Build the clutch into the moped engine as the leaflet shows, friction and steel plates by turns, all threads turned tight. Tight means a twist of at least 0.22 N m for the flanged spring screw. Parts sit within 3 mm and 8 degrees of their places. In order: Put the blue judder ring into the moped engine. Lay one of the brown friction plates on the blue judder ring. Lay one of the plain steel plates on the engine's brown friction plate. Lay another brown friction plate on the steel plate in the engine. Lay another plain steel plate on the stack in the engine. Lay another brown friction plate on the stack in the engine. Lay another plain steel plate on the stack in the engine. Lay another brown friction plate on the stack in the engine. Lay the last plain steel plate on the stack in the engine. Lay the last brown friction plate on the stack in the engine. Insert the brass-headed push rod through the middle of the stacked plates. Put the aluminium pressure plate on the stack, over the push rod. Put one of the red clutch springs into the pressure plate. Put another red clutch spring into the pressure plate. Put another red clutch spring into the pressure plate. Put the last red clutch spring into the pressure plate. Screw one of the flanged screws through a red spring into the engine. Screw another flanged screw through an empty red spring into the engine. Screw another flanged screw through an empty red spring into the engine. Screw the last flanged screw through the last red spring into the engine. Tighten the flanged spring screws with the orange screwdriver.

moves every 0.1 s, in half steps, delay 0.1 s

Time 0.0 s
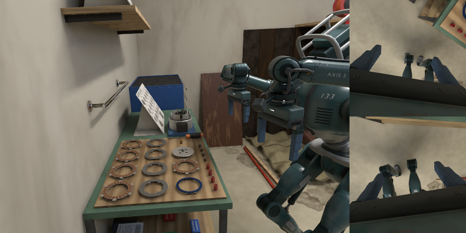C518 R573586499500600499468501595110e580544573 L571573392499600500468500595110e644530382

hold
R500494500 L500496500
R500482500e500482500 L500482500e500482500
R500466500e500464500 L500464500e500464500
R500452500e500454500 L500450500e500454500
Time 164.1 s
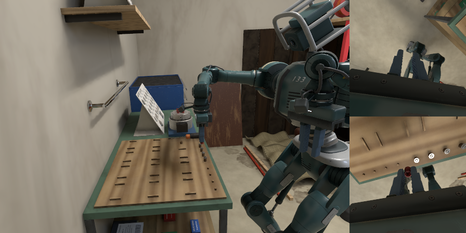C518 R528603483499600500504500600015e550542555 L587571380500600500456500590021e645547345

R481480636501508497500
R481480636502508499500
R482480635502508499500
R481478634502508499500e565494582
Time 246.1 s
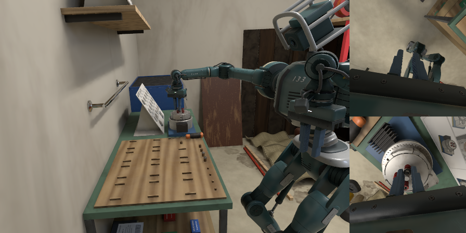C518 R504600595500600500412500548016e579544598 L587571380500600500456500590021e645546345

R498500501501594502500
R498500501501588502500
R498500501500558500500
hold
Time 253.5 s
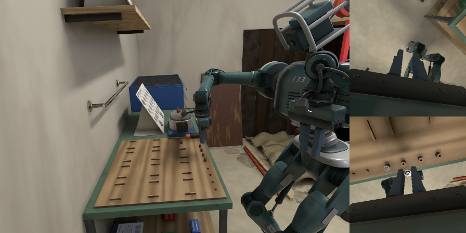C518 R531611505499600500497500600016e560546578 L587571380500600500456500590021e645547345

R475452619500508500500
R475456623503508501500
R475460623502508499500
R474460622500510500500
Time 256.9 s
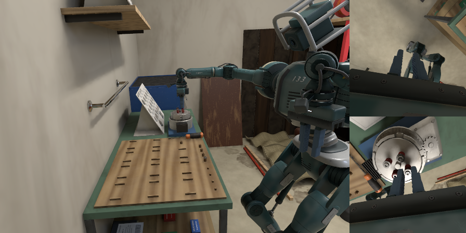C518 R511599603500600500517500598016e587546603 L587571380500600500456500590021e645546345

R500500500
hold
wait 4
R500500500500550500500
R500500500500600500500
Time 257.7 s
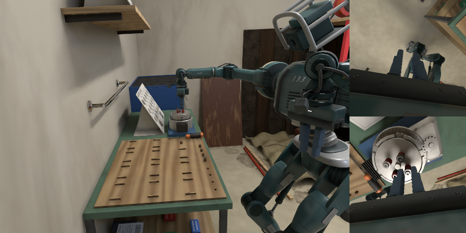C518 R511599603500600500521500598016e587546603 L587571380500600500456500590021e645546345

R500500500500620500500
R500500500502622499500
R500500500501622497500
R500500500500622500500
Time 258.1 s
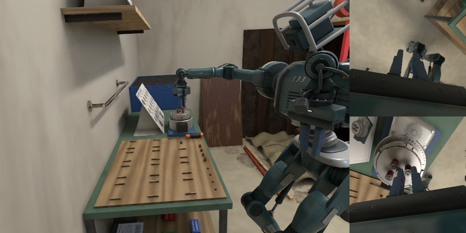C518 R512599603500600500583500556016e587546604 L587571380500600500456500590021e645546345

R499500498500622500500e502492499
R499500498502622499500
R499500498502622499500
R497500499500622500500
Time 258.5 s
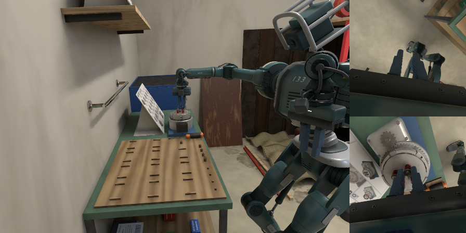C518 R512599603500600500595500470016e587546603 L587571380500600500456500590021e645547345

R497500499500622500500
R497500499500622500500
R497500499502622499500
R497500499503624501500
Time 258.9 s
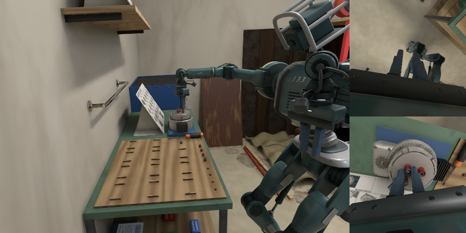C518 R512599603501600499536499407016e587546603 L587571380500600500456500590021e645547345

R497500499503624501500e500496500
R497498499501622502500
R498498501500622500500
R498498501502622499500
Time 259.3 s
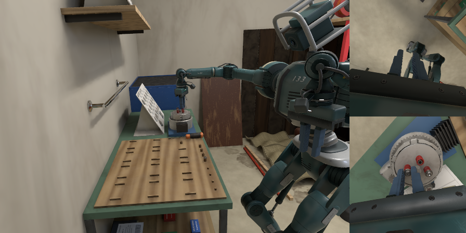C518 R512599603500600500449500414016e587546604 L587571380500600500456500590021e645546345

R498498501502622499500
R498498501502622499500
R498498501502622499500e499494498
R498498501502622499500
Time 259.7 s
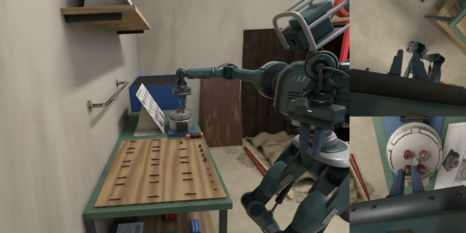C518 R512599603500600499400500497016e587546603 L587571380500600500456500590021e645546345

R498498501502624499500
R498498501502624499500
R498498501502622499500
R498498501502614499500
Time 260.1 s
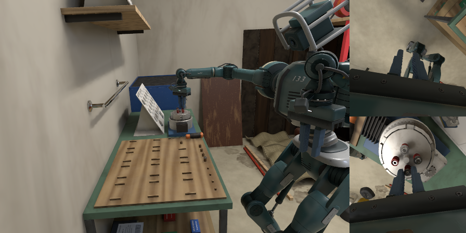C518 R512599603500600500428500569016e587546603 L587571380500600500456500590021e645546345

R500498500500572500500
R500498500500528500500
hold
hold
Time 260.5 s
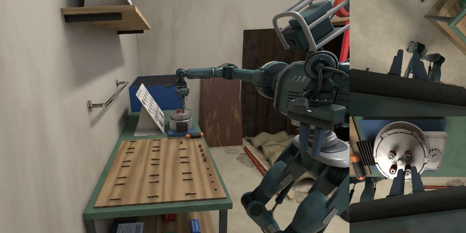C518 R511599603500600499474501597016e587546603 L587571380500600500456500590021e645546345

R500500500500450500510e499494498
R500500500498400501506
R500500500498380501500
R501502502498378501500
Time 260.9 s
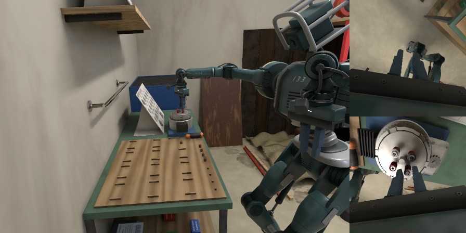C518 R511599603500600499442501582022e587546603 L587571380500600500456500590021e645546345

R501502502501378502500
R500500500501378502500
R500500500498378501500e502494499
R500500500498378501500
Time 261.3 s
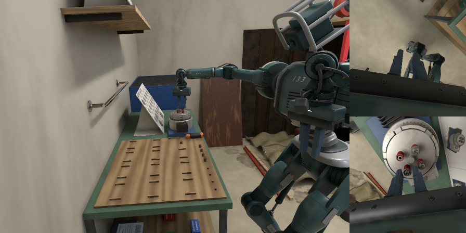C518 R511599603500600500400500495022e587546603 L587571380500600500456500590021e645547345

R500500500498378501500
R500500500500378500500
R500500500500376500500
R500500500498376501500
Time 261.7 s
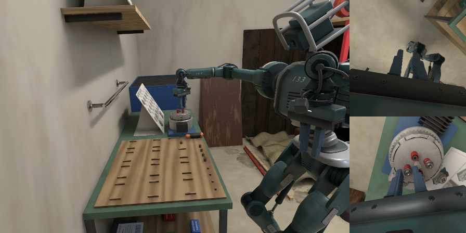C518 R511599603500600500442500419022e587546603 L587571380500600500456500590021e645547345

R500500500498378501500
R500500500498378501500
R500500500498378501500e502494499
R500500500498378501500
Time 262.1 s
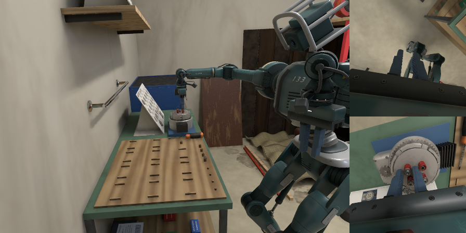C518 R511599603500600500517500401022e587547603 L587571380500600500456500590021e645547345

R500498500499378503500
R500500500498378501500
R500500500500378500500
R500500500500378500500
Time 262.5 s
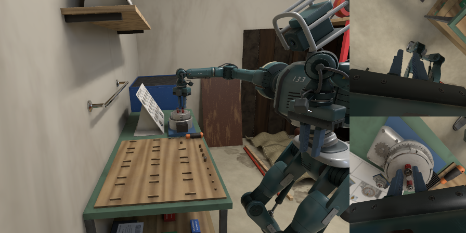C518 R512599603500600499588500452022e587546603 L587571380500600500456500590021e645547345

R500500500498378501500
R500500500498378501500e500496500
R500500500498378501500
R500500500498378501500
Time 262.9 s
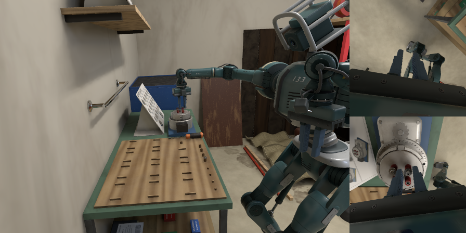C518 R511599603500600500592500538022e587546603 L587571380500600500456500590021e645546345

R501502502500378500500
R500500500500386500500
R500500500500426500500
R500500500500480500489
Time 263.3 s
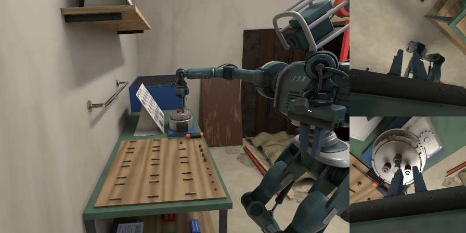C518 R512599603500600500523500597022e587547603 L587571380500600500456500590021e645546345

R500500500500546500500
R500500500500596500500
R500500500500618500500e502492499
R500500500502622499494
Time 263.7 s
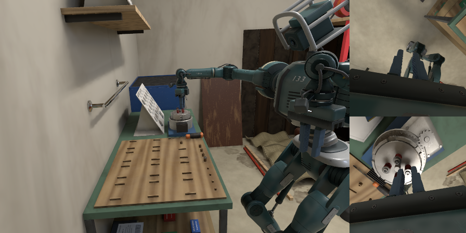C518 R512600603500600499550500586016e587547603 L587571380500600500456500590021e645546345

R500500500502622499500
R500500500502622499500
R500500500502622499500
R500500500502622499500
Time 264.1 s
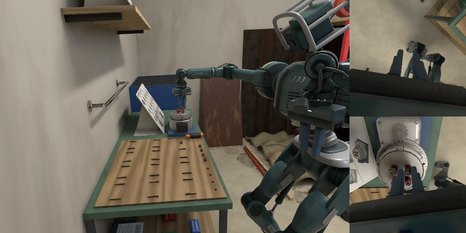C518 R512600603500600500600500503016e587546604 L587571380500600500456500590021e645547345

R497500499500622500500
R497500499500622500500
R498500501502624499500e499494498
R498500501502624499500
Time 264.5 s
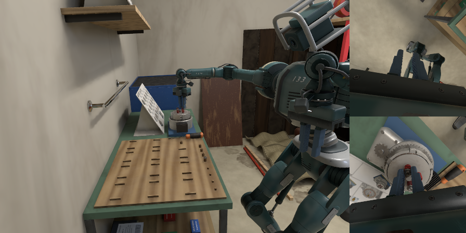C518 R512600603500600500565500424016e587546603 L587571380500600500456500590021e645546345

R498500501500622500500
R497498499501622502500
R498498501502622499500
R498498501502622499500
